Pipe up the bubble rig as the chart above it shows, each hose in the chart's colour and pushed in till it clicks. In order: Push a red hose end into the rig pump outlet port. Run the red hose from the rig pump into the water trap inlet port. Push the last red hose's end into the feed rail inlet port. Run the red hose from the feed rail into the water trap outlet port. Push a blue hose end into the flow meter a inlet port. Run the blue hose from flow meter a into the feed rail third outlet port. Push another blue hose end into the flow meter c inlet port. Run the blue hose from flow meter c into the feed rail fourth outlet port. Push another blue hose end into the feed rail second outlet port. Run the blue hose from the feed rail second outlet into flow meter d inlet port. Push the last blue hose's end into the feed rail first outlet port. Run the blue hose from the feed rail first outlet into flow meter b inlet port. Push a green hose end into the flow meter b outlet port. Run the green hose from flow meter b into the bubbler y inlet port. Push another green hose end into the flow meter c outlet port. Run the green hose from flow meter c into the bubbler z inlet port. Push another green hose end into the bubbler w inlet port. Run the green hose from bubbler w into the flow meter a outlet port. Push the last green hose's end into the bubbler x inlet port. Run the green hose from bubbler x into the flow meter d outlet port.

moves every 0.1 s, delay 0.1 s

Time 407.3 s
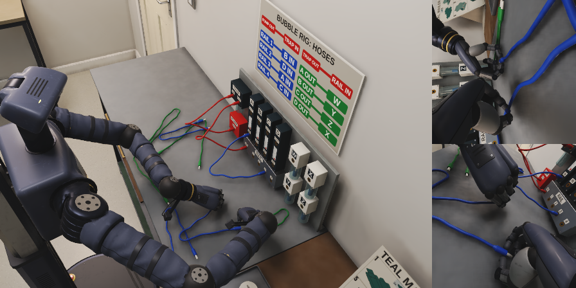C545 R525790429484599498484500599005t517533606i518561608m506544575r490540566l479539560e491723348 L505782455539568562416500554001t516465624i516443626m507455563r490457556l478459551e421750505

Rt500502500i500495500
Rt500498500i500499500
Rt501501498i501498498m500500498r500500499l500500499
Rt501504497i501496497m500500497r500500497l501500497
Rm500500497
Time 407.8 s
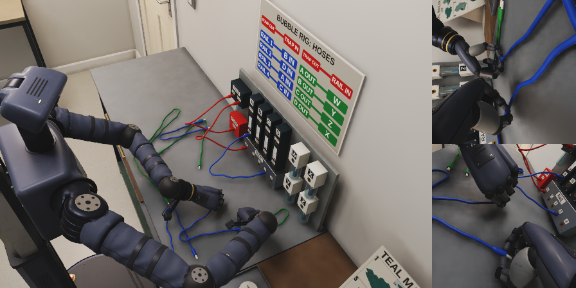C545 R525790429484599498484500599003t518533606i519557608m506544574r490540566l479539559e491723348 L505782455539568562416500554001t516465624i516443626m507455563r490457556l478459551e421750505

Rt500505498i500495498m500500497r500500497l501500497
Rt500504499m500500497r500500497
Ri501495498m500500497l500500498
Rt500505498m500500497r500500497l500500498
Rm500500497l500501498
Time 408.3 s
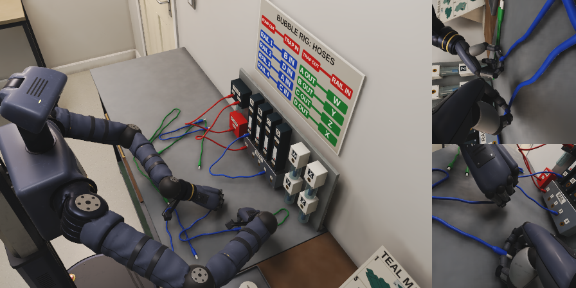C545 R525790429484599498484500599001t518535605i519557607m507544568r490540561l479539555e491723348 L505782455539568562416500554001t516465624i516443626m507455563r490457556l478459551e421750505

R500496500m500500497r500501497l500501498
R500490500
R500484500m500500497l500501498
R499482500m500501498r500501499e500489496
R499485500e501491498
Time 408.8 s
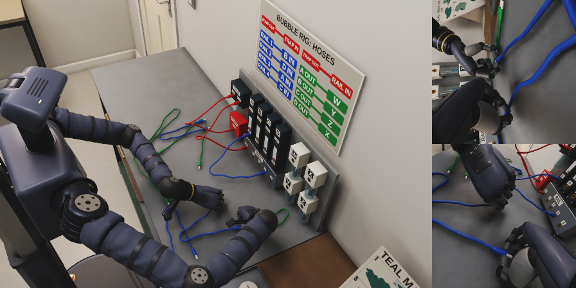C545 R525786429485599498484500599000t517535605i519557607m507544564r490541557l478541552e491721347 L505782455539568562416500554001t516465624i516443626m507455563r490457556l478459551e421750505

hold
Rm500500499r499501499
hold
hold
R503495503498501500500t501508496i501491495m500500501r500501500 L499493502500502500500
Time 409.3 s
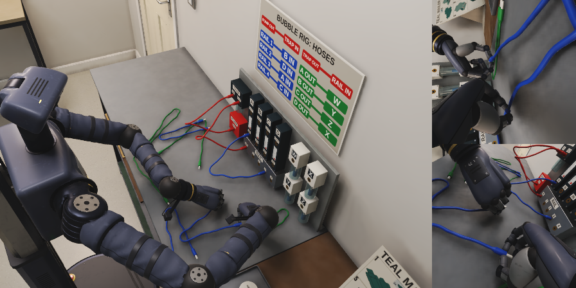C545 R525783429484599497484500599001t517535605i519557607m507545562r490542556l478541551e491719347 L505782455539568562416500554001t516465624i516443626m507455563r490457556l478459551e421750505

R507489505496501499500t502514493i503487492 L497486504500504500500
R511483508494501499500i503487492 L496477507500507500500e501484519
R514478510492502499500t502515493i503486492 L496471509500509500500e502475526
R517474512491502499500m500500499 L498466512500512500500t501487496i503514495e502469530
R519472513490502499500 L501466514500513501500t500489496i502513495e498470531
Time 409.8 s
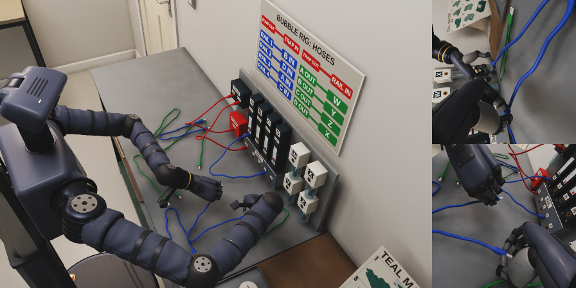C545 R531773433486598486487512598000t518536606i519556607m507545563r490543556l478541551e495715355 L504769458548568556424500565001t516464624i516443626m507455563r490457556l478459551e421740516

R518474512490502498500t502514492 L507468518500514501500t500487496i502514495
R515477510491502498500 L512473521499514500500t501488496i502512495
R511484507493502499500 L519481524499514500500t501487496i502513495
R507489505496501500500 L526488526500513500500
R503495502 L530495527500512500500
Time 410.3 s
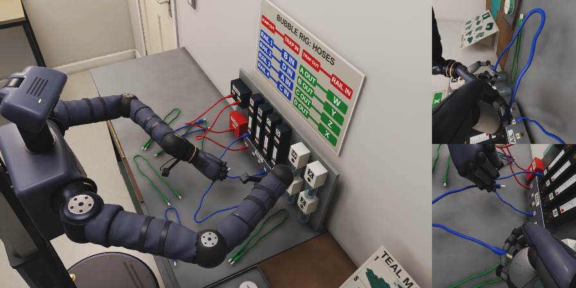C545 R538763437487595473490526596000t518536606i519556608m507545562r490543556l478541551e500710367 L512757469560568542443499582001t515465624i516443625m507455563r490457556l478459551e418728528

L531499526500511500500t502484494i503516494
R500500500 L532501525500509500500t502481493i503518492
L533501523500507500500t502478491i504521490
L531501520t501486495i502514494
R500500500 L527502515500502499500t502484495i503515494
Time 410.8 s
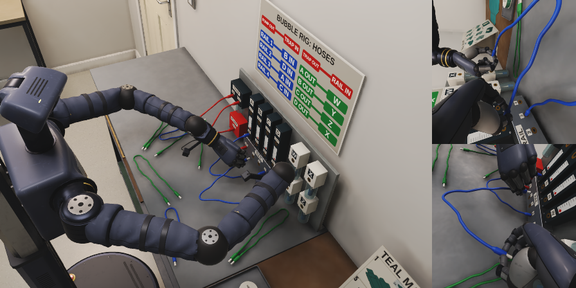C545 R539762437487595473490526596000t518536606i519556608m507545562r490543556l478541551e500709367 L528757481565568533455499589000t516464624i516444625m507455563r490457556l478459551e419722529

L520502510t501489496i502512496
L513501506500501500500
L506500503
hold
hold
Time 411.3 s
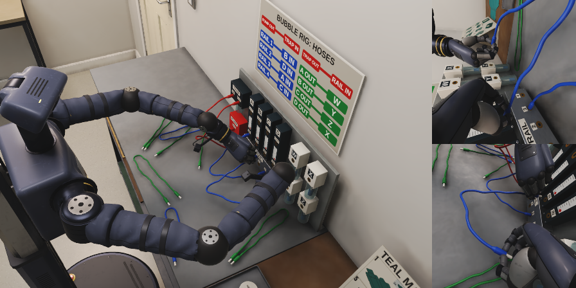C545 R539762437487595473490526596000t518536606i519556608m507545562r490543556l478541551e500710367 L536758485566568532457500590001t516465624i516443625m507455563r490457556l478459551e423720524

L500500500499500501500
L501500501499501502500
L503499502499503504500
L504499502498504505500e506494493
L504499502497504506500
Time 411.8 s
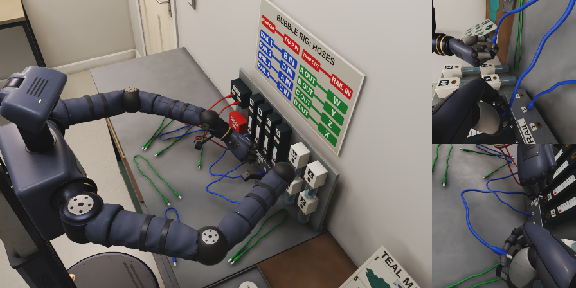C545 R539762437487595473490526596000t518536606i519556608m507545562r490543556l478541551e500710367 L537758486564571529459499591001t516465624i516443625m507455563r490457556l478459551e424720523

L503499502498503506500
L502499501498503504500
L501499501499502502500
hold
hold
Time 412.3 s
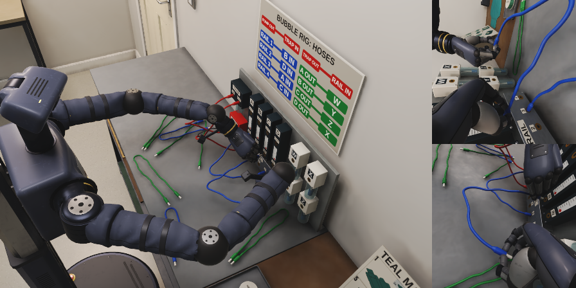C545 R539762437487595473490526596000t518536606i519556608m507545562r490543556l478541551e500710367 L538758486560577523464500593001t516465624i516443625m507455563r490457556l478459551e427719519

hold
L501500500
L503501501
L503501501
L503500501
L503500501
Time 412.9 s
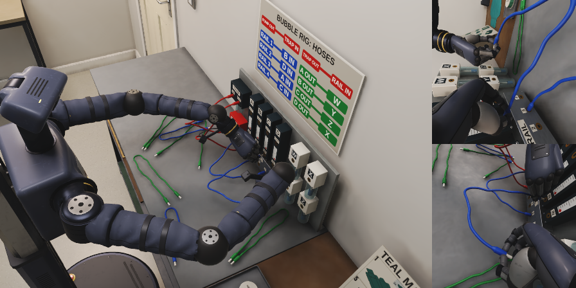C545 R539762437487595473490526596000t518536606i519556608m507545562r490543556l478541551e500710367 L539758486560577523464500593001t516465624i516443625m507455563r490457556l478459551e427719518

L503500502e503496497
L503500502e502493498
L503499502e502494498
L502499501
hold
